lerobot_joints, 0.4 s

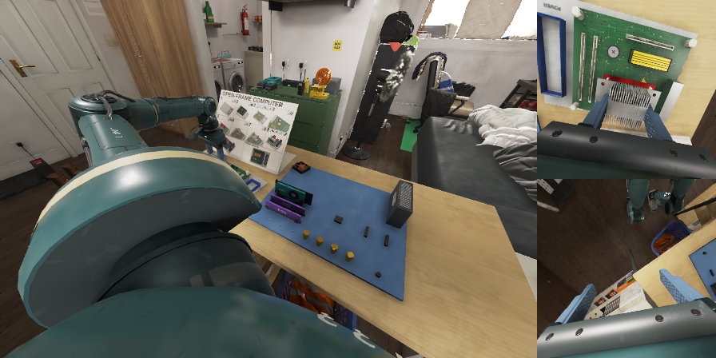R joints 113 67 -81 123 -65 109 -119, 329 -268 295, 1 1 -100, 0 100 1, 110. L joints 71 105 -85 74 99 -78 -14, 232 704 90, 0 -1 -100, -31 95 -1, 55. Torso joints 379. Base. Head 57 40. Camera 76 72 496, 42 64 -64, 84 -54 0
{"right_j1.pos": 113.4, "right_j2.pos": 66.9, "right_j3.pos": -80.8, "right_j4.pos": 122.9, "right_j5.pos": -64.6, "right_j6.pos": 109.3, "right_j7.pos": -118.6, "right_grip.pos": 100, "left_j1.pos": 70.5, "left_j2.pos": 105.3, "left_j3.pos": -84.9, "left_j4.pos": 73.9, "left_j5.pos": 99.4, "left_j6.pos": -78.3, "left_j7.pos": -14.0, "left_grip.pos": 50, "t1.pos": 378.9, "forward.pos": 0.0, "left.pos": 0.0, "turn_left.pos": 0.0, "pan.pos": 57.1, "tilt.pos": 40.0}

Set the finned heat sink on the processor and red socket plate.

{"right_j1.pos": 113.4, "right_j2.pos": 66.9, "right_j3.pos": -80.8, "right_j4.pos": 122.9, "right_j5.pos": -64.6, "right_j6.pos": 109.3, "right_j7.pos": -118.7, "right_grip.pos": 100, "left_j1.pos": 69.9, "left_j2.pos": 104.9, "left_j3.pos": -86.5, "left_j4.pos": 73.8, "left_j5.pos": 99.6, "left_j6.pos": -76.1, "left_j7.pos": -13.8, "left_grip.pos": 41, "t1.pos": 378.9, "forward.pos": 0.0, "left.pos": 0.1, "turn_left.pos": 0.0, "pan.pos": 57.1, "tilt.pos": 40.0}
